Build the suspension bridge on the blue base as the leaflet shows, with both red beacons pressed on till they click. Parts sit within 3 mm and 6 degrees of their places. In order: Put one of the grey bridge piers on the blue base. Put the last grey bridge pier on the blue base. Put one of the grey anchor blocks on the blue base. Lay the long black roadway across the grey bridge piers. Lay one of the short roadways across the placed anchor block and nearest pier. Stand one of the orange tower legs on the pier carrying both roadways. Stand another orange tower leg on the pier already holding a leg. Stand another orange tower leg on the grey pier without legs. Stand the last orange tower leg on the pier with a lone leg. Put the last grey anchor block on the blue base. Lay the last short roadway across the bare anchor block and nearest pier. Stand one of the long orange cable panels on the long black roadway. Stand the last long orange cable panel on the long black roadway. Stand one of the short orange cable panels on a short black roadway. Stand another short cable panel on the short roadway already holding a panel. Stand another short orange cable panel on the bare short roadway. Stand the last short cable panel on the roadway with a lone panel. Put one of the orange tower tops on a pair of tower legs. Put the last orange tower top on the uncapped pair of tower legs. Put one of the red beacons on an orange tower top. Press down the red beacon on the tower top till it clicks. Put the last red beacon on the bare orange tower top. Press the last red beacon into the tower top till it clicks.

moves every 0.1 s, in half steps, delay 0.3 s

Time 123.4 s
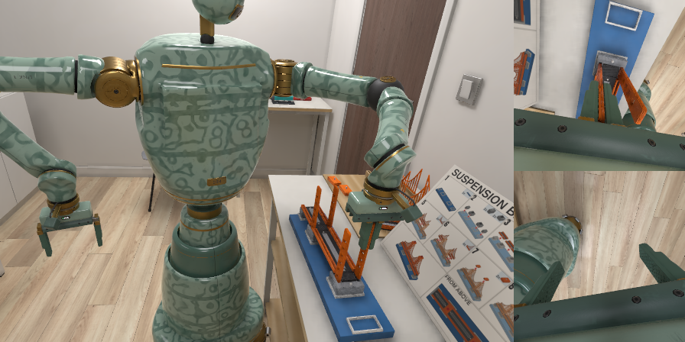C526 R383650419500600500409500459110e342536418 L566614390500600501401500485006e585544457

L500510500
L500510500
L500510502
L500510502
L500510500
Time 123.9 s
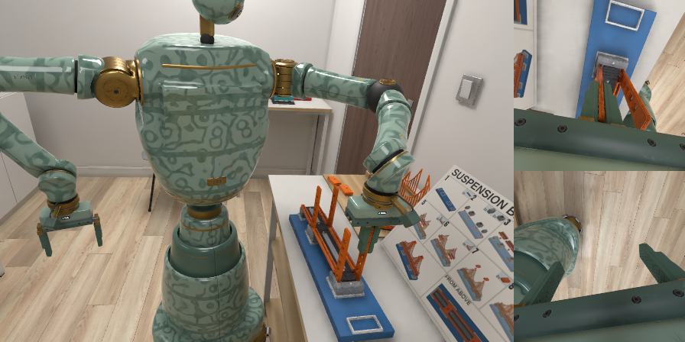C526 R383650419500600500409500459110e342536418 L566616390500600501401500485006e585545457

L500510500
L500508500
L500506502
hold
hold
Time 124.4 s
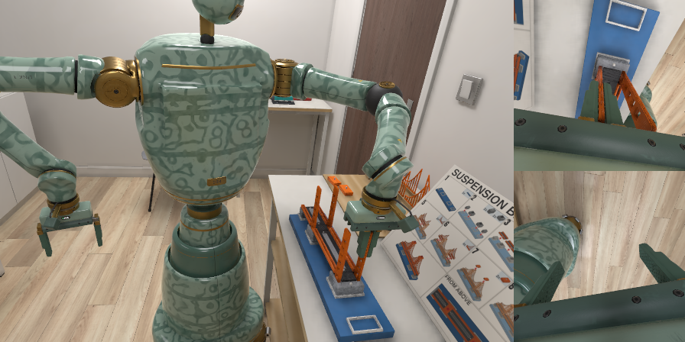C526 R383650419500600500409500459110e342536418 L566619390500600501401500485006e584547457

L500502500500500500510
L500502500502500500508
hold
L500500502500500500500
L500484502
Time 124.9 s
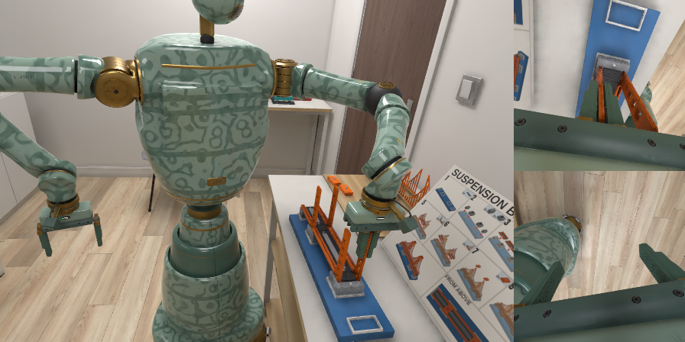C526 R383650419500600500409500459110e342536418 L566619390500600501401500485014e584547457

L500460502
L500430500
L500404500
L506404513500504500500e509444521
L518424540502514500500e520456537
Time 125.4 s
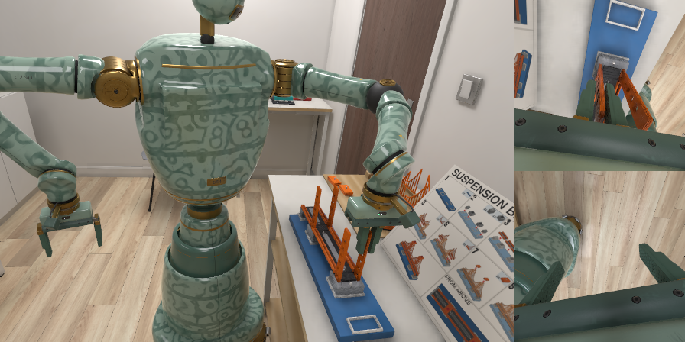C526 R383650419500600500409500459110e342536418 L566609390500600501401500485014e585543458

L533462568504524497500e534478561
L545498592506532497500e543502580
L553522603508536497500e543514590
L554528607508540497500
L554530609505540495540
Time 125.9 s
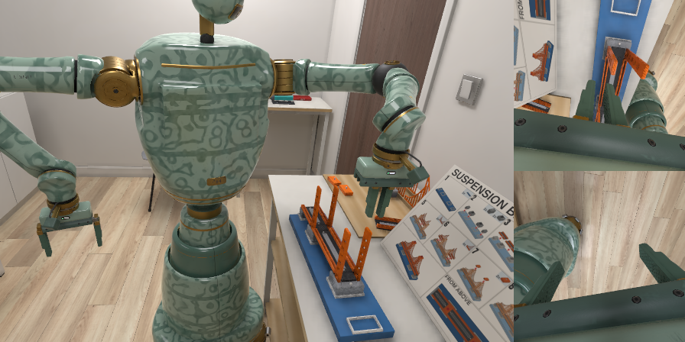C526 R383650419500600500409500459110e342536418 L572597402502600502400502500014e592535470

L554530609505538495540
L554530609507538495540
L554530611507540495522
L554530611508540497500
L554528609508538497500
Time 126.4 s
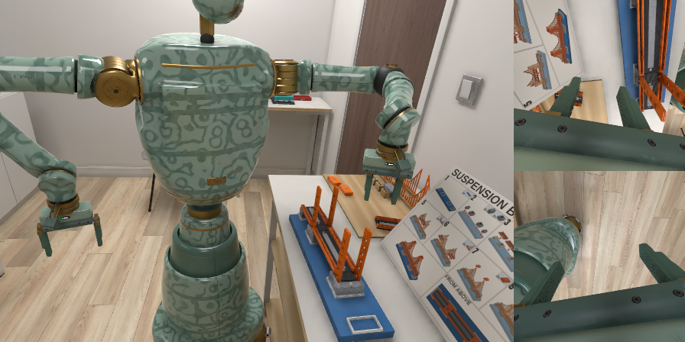C526 R383650419500600500409500459110e342536418 L587605432508600506408505538076e599540496

L554528607507538495500
L554528607507538495500
L556528607505538495500
L556528607505538495500
L553526605507538495500
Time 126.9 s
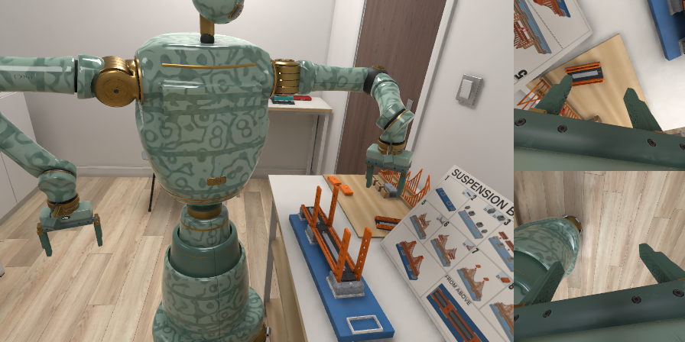C526 R383650419500600500409500459110e342536418 L600612457513599507424505565076e597545525

L554526607507540495500e453506588
L554526607505540495500e448510581
L553528605505540495500e445512576
L554528607505540495500e446508565
L553528605505538495500e446512557
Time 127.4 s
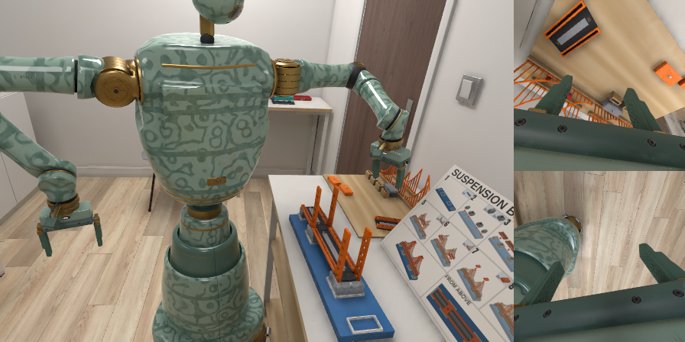C526 R383650419500600500409500459110e342536418 L614620485519598506451504587076e585546549

L550530599505536495500e453512546
L544536588505532495500e465512532
L532542564506524497500e482512515
L519544531e498516500
L509534507500504498500e507508493
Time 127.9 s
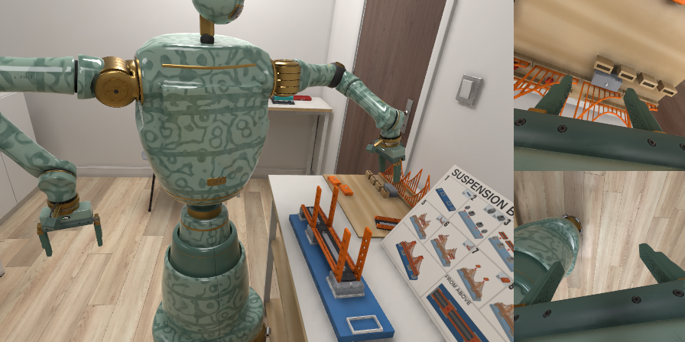C526 R383650419500600500409500459110e342536418 L628628511525597503482501598076e573549563

L504516499e505502495
Le500500500
L500498500500500500500
hold
hold
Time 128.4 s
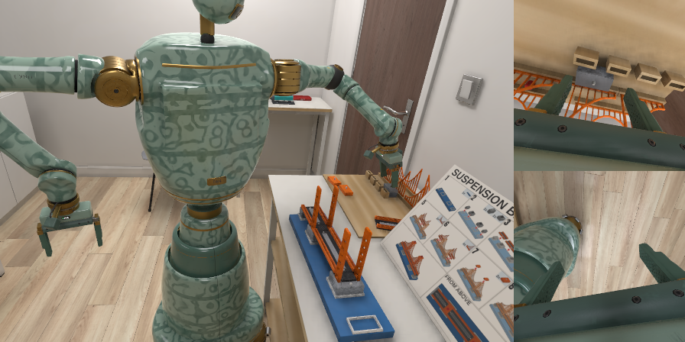C526 R383650419500600500409500459110e342536418 L630635515526597503488500599076e573550562

hold
hold
L498500498
hold
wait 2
L503508493500498500500
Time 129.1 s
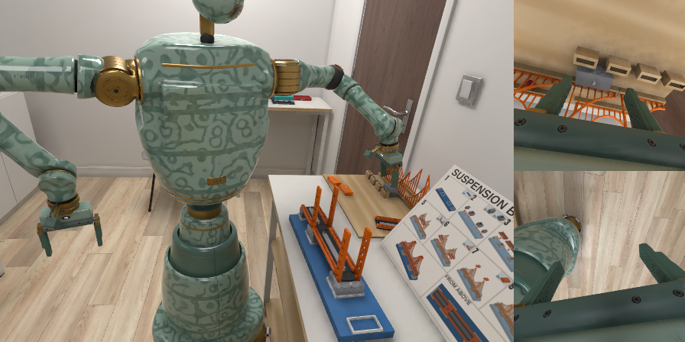C526 R383650419500600500409500459110e342536418 L630635514526597503488500599076e573550562

L506520487
L508530489500498500500
L512536496
L510532500e516508485
L506522501e507510491
L502510502
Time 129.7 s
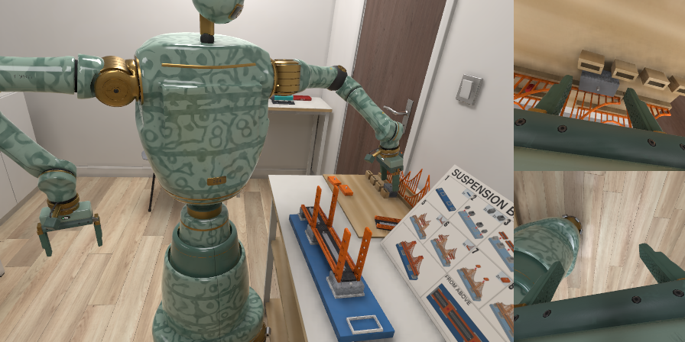C526 R383650419500600500409500459110e342536418 L631640513525597503486500599076e577551558

hold
L500500502
L500500502500500500479
L500500500
hold
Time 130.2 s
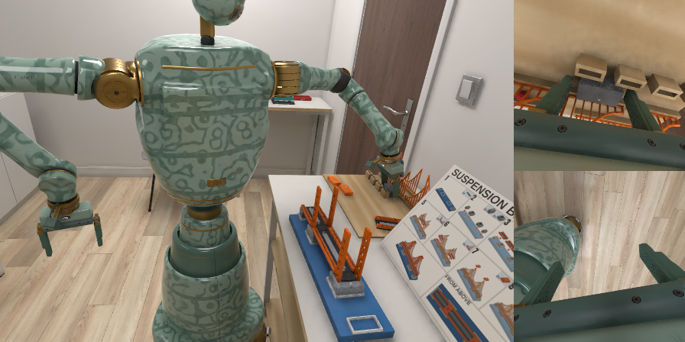C526 R383650419500600500409500459110e342535417 L633644513526597503486500599076e578552557

hold
L500496500
L500476500500500500496
L500454500
L498446500
L498452500e486496514
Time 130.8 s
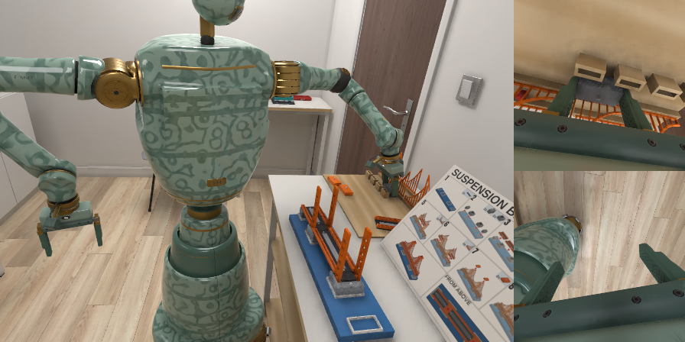C526 R383650419500600500409500459110e342536417 L633643513525597503486500599058e577552558

L500470500
hold
hold
hold
L497476494500502500500
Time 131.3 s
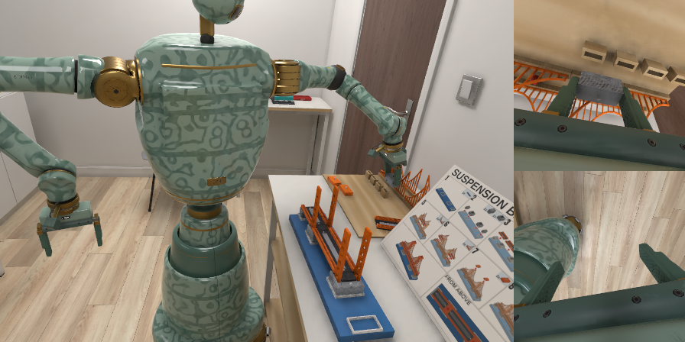C526 R383650419500600500409500459110e342536418 L633633513526597503486500599057e575550561

L493454483500504500500
L484450452500514500500e504492497
L475458417500524500500e521496480
L469466396500528500500e535494466
L466472386500530500500e542494457
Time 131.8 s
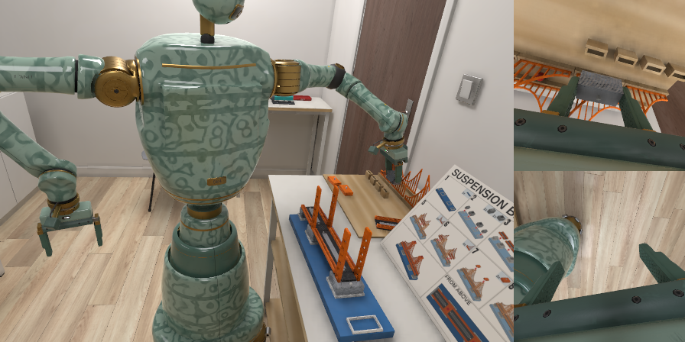C526 R383650419500600500409500459110e342536418 L632627510526597503489500599057e574549561

L463476384500532502500
L465476384500534502500
L466476386498532500500
L464476386498532500500
L460476387498532500500
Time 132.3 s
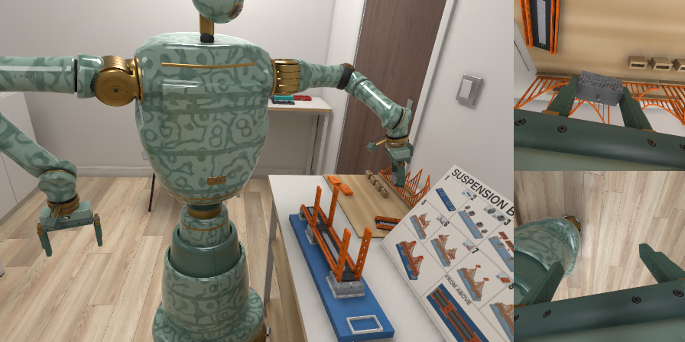C526 R383650419500600500409500459110e342536418 L623619483525597496515500599057e585547548

L460476389500532500500
L458476389500532500500
L456474388498534500500
L452474390498534500500
L450474391498532500500e517482404
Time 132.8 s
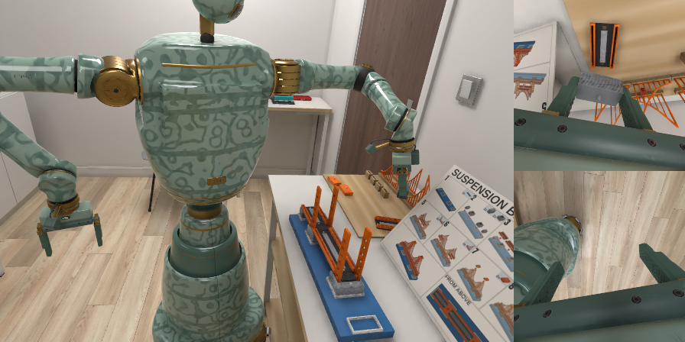C526 R383650419500600500409500459110e342536418 L613613453523597489543500590057e596545528

L448474391500532500500
L448474393500532500500
L445476397498532500500
L443474396498532500500
L441474398498532500500
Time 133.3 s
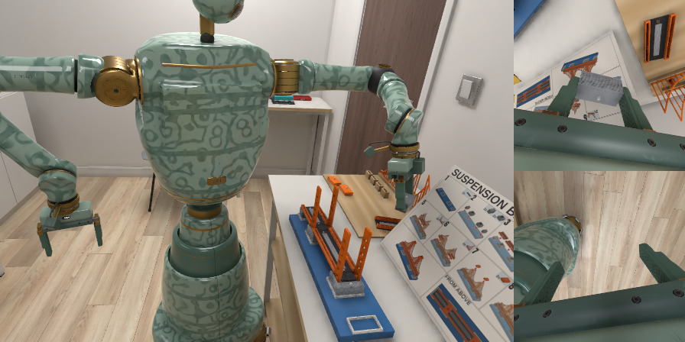C526 R383650419500600500409500459110e342536418 L601606425519597483568499574057e600541502

L437474397500534500500
L437474399498532500500e471486405
L437474399498532500500
L437474399498532500500
L438480403498532500500
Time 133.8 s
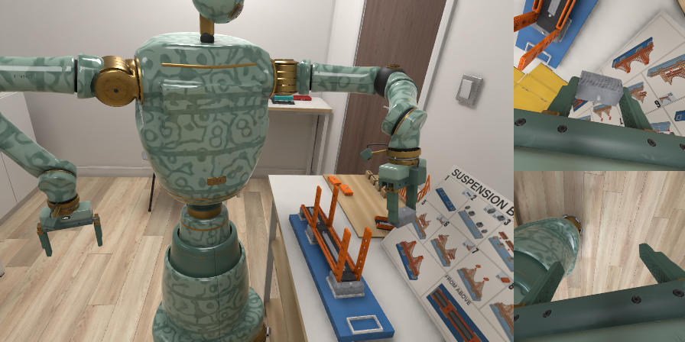C526 R383650419500600500409500459110e342536418 L583599395512597478588500548057e595538477

L438492403498532500500
L440514406498530500500
L454554428498524500500
L472590454498514498500e460550456
L491612481498506498500e476558476
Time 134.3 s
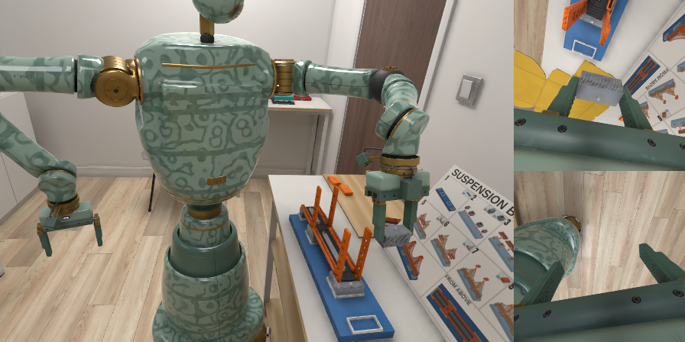C526 R383650419500600500409500459110e342536418 L569596372506597475597500524057e581539453

L499620496e484562490
L503616504e487564496
L505606503e483558497
L503582504
L503556504
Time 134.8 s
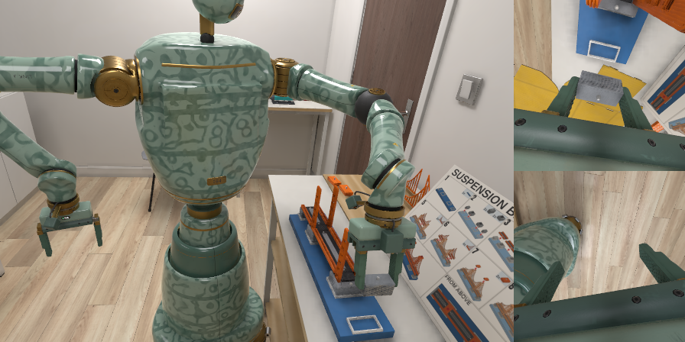C526 R383650419500600500409500459110e342536418 L563621363504597475599500514057e574554446

L503528504
hold
hold
hold
hold
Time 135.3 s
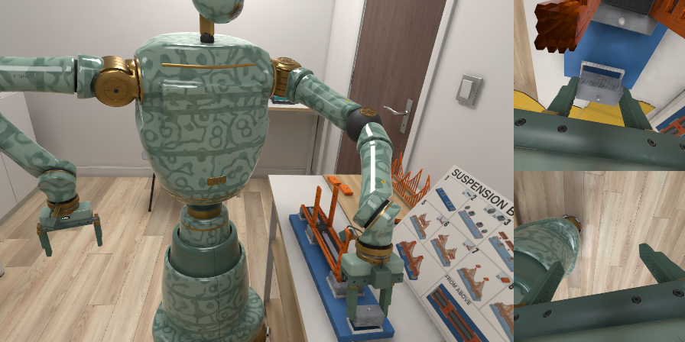C526 R383650419500600500409500459110e342536418 L563636363504597474599500514057e571561446

hold
L500502500500498500500
L500506502500494502500
L498508502498492502500
L500504502
L500502502
L500504502
L500506502
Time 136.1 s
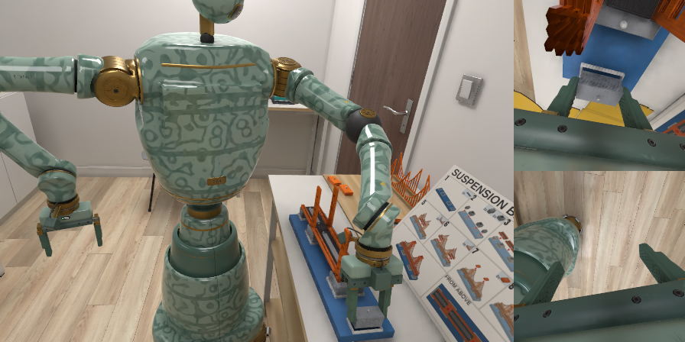C526 R383650419500600500409500459110e342536418 L563638363504596474598501518057e571562446

L500508500
L500508500
L498508502
L500506502
hold
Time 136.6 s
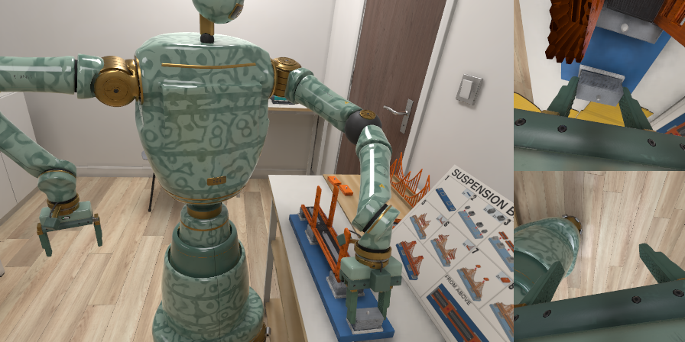C526 R383650419500600500409500459110e342536418 L563639363504596474598501518057e570563446

hold
hold
L500500500
hold
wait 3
L500500500500500500518
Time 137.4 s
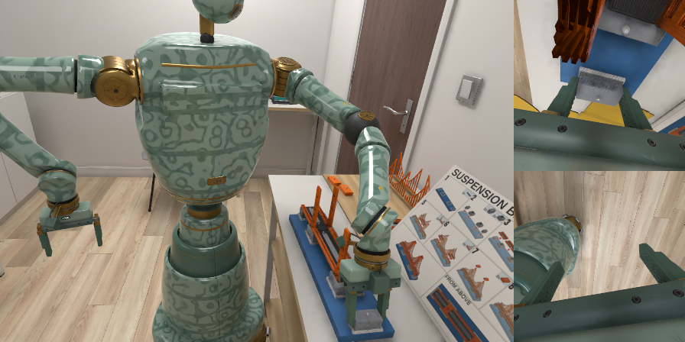C526 R383650419500600500409500459110e342536418 L563640363504596474598501519057e570563446

hold
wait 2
L499488504
L498466511
L498436511
L497410509
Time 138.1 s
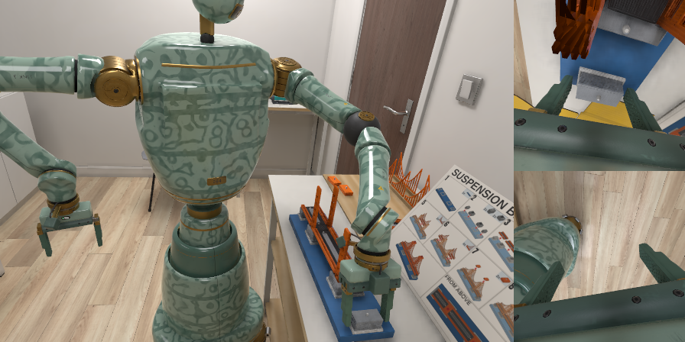C526 R383650419500600500409500459110e342536418 L563640363504596474598501519075e570563446

L501392504
L503380504e522432509
L512384514502494502500e523432515
L530396534504486501500e532438533
L552420557505476503500e540448546
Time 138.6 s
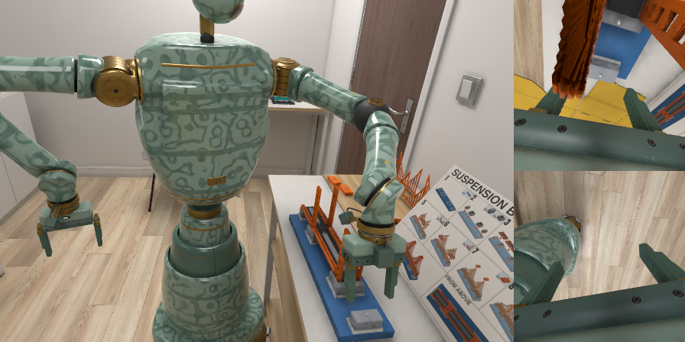C526 R383650419500600500409500459110e342536418 L563619365504596473598501518075e577550449

L569456578507468503500
L579484591509464505500
L582502596511462504500
L580508597511462504500
L579510599509462505500
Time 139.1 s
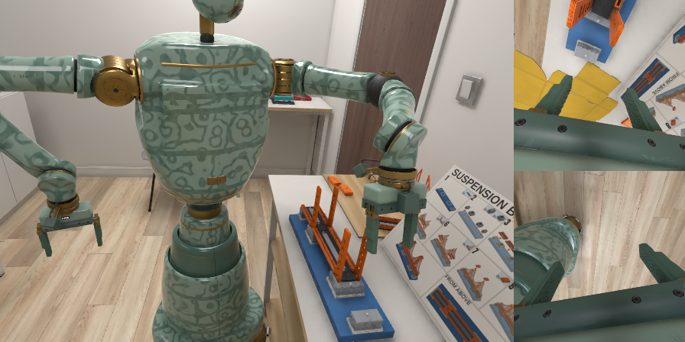C526 R383650419500600500409500459110e342536418 L574600378507597478593502537075e588539463

L573510602509462505500
L567510605509460505500
L563508605507460505500
L558508608507462507500
L555508613507462507500
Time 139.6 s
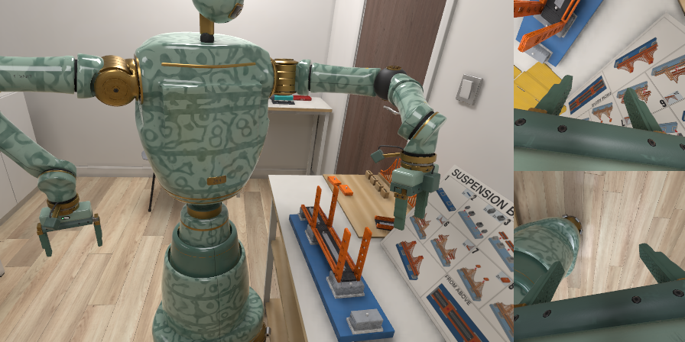C526 R383650419500600500409500459110e342536418 L594602403509599487575502566075e597539484

L549510614507462507500
L545510614507462507500
L543512617505462507500
L540522611505462507500
L535544602505466507500
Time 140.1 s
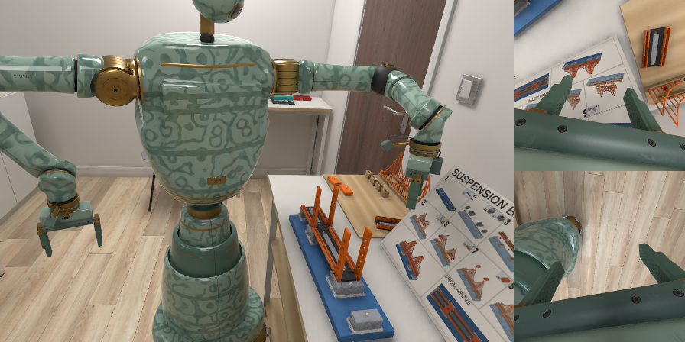C526 R383650419500600500409500459110e342536418 L609604435505600496545501589075e599541509

L527572581505474505500
L518598552503484504500
L510608525502492502500
L504608510
L498594502
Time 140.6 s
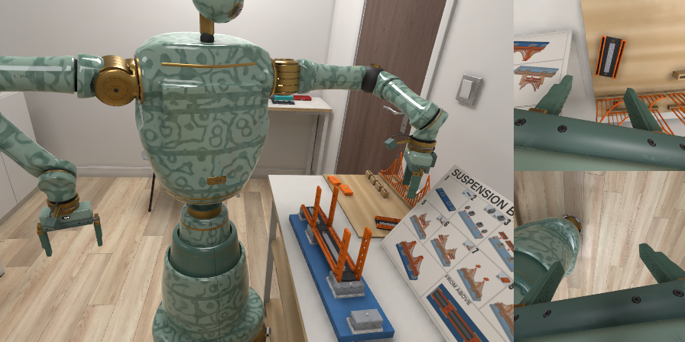C526 R383650419500600500409500459110e342536418 L617616457500600500521500598075e597545524

L498570498e506506473
L500544498
L502516498
hold
hold
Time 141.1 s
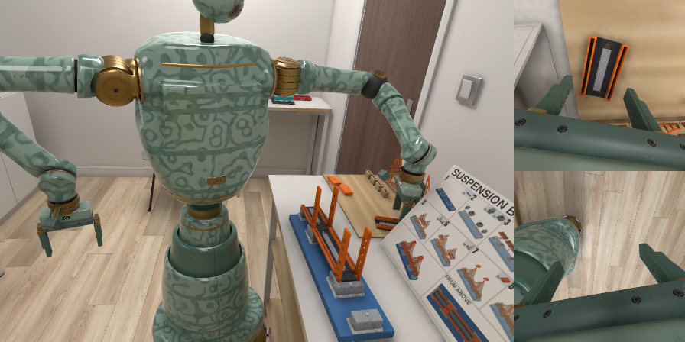C526 R383650419500600500409500459110e342536418 L618640459499600500519500598075e598548517

hold
L498512502
L497526505
L497530505
L498524502
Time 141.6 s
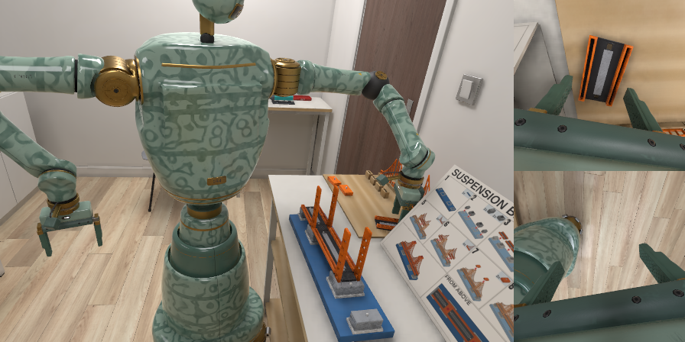C526 R383650419500600500409500459110e342536418 L618641459500600500519500598075e598548517

L498512500
L500504500
hold
L500500500500500498479
hold
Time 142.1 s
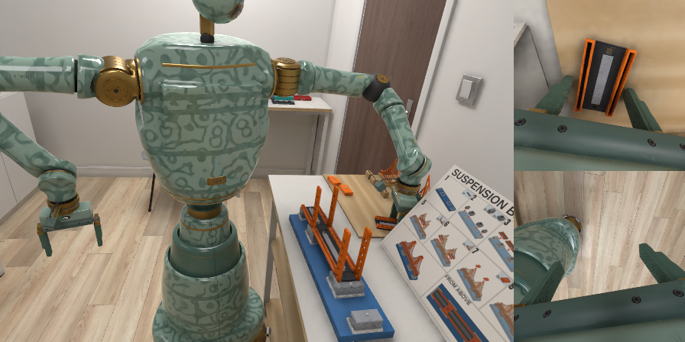C526 R383650419500600500409500459110e342536418 L617647459500600500519500598075e599549515

hold
hold
L500496500
L500480500
L500460500
L500442500
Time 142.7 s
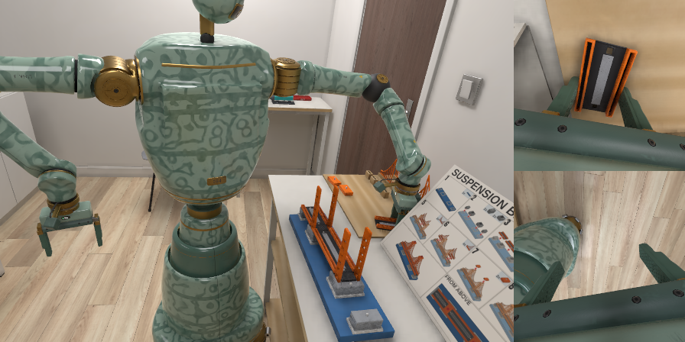C526 R383650419500600500409500459110e342536418 L617647459500600500519500598057e599549515

L500434500
L500442500500500502500
L498458500
L500478500
hold
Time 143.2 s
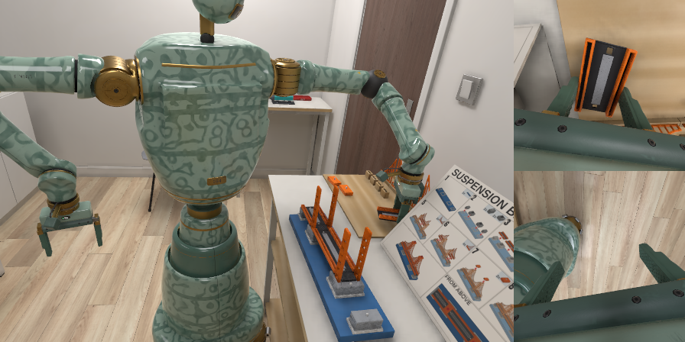C526 R383650419500600500409500459110e342536418 L617635459501600500519500598057e598547521

hold
hold
L500476500
L498448500
L497418496
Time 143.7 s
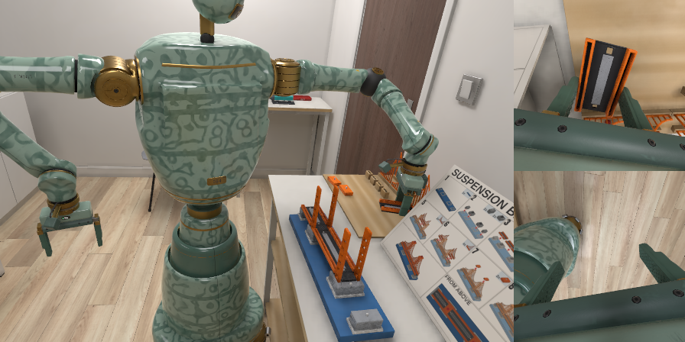C526 R383650419500600500409500459110e342536418 L617631459500600500519500598057e597546522

L492402491500504500500
L483396472500510500500
L472402452500518500500
L458422430500528502500
L448442413500534502500e517474426
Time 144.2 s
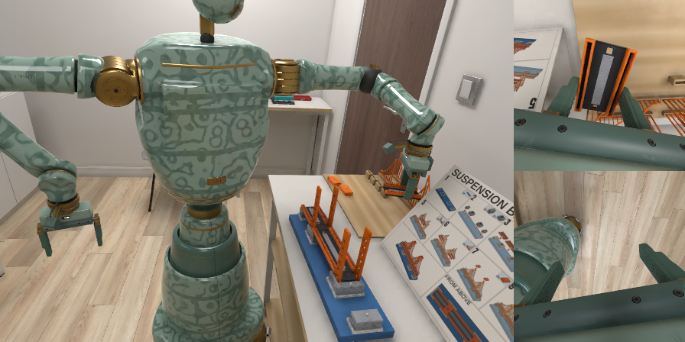C526 R383650419500600500409500459110e342536418 L616610457500600500522500597057e596544526

L442458404500536500500e513472415
L442464402500536500500e508470410
L440470402500538500500
L439468400500538500500
L439468400500538500500
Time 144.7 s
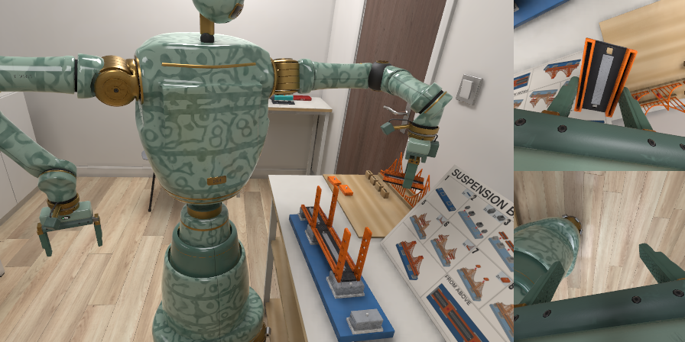C526 R383650419500600500409500459110e342536418 L603596435500600500549500587057e599538507

L439468400498538500500
L440468402498538500500
L440468402498538502500
L442468402498538500500
L440470402498538500500e449486399
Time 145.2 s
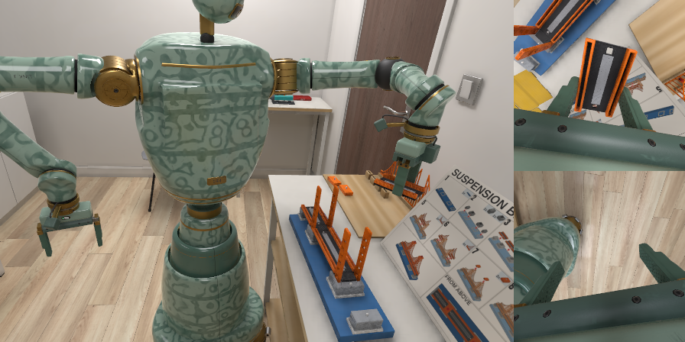C526 R383650419500600500409500459110e342536418 L587587409500600500576500565057e596533481

L440470402500538500500e438482403
L442470402498538500500e430488402
L442486404498536500500
L445512410498534498500
L459554432498528498500
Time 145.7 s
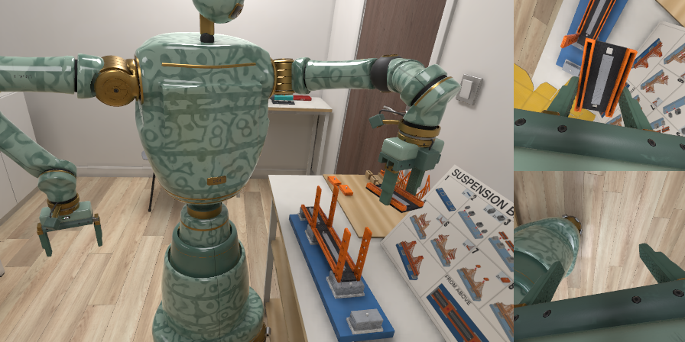C526 R383650419500600500409500459110e342536418 L570579381499600501595500532057e581529455

L475590457498518498500
L493610481
L501618496
L504620501e500560500
L505620503e494558499
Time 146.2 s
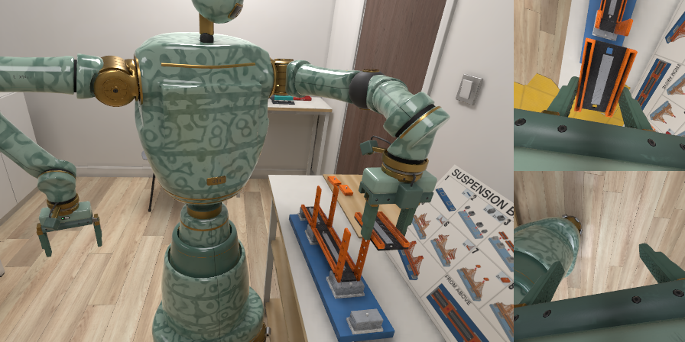C526 R383650419500600500409500459110e342536418 L562595368500600501599500515057e567540440

L502614502
L500602502
L502578502
L502554502
L502526502
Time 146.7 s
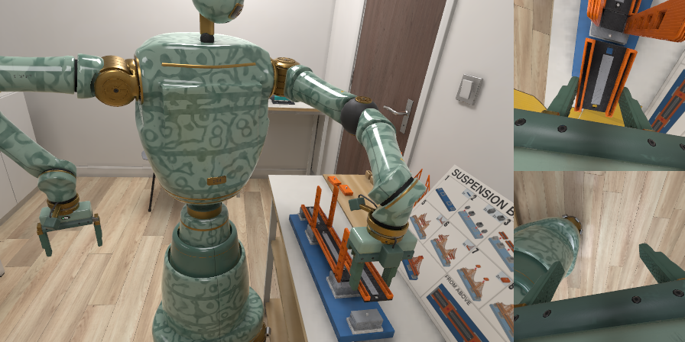C526 R383650419500600500409500459110e342536418 L562627368500600500599500515057e563556439

L500508502
hold
hold
hold
L500500502
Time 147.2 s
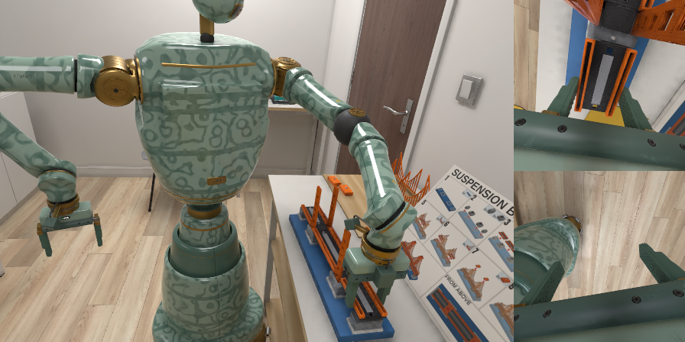C526 R383650419500600500409500459110e342536418 L562632368500600500599500515057e561560439

L499500506
L500502510
L500502512
L500502514
L498502512
L499504508
